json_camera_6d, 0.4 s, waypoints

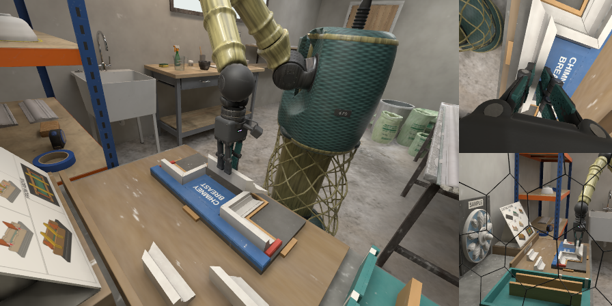R -5 33 613, -9 87 49, -69 30 -66, 14. Camera 447, 8 -87 -49
{"arm": {"position": [-0.005, 0.033, 0.613], "rotation": [0.718, 0.399, -0.570, -0.690, 0.297, -0.660], "gripper": 0.014}}

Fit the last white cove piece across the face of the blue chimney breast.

{"arm": {"position": [-0.012, 0.057, 0.621], "rotation": [0.718, 0.390, -0.577, -0.692, 0.302, -0.656], "gripper": 0.000}}
